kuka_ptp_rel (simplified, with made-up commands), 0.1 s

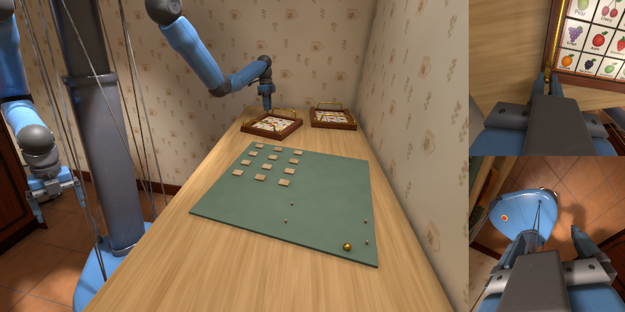R joints -4 -47 136 0 -90 4, 159 -210 755, 0 0 -100, 0 -100 0, 94. L joints 99 34 75 9 -107 -79, 33 766 858, 15 5 -99, 29 -96 0, 15. Torso joints 630. Base. Camera 945 -206 1233, -69 57 -44, 63 77 0

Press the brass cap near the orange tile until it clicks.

L: PTP_REL {A1 -0.02, A2 -0.17, A3 0.02, A4 -0.01, A5 0.15, A6 -0.01}
L: GRIP(0.0)
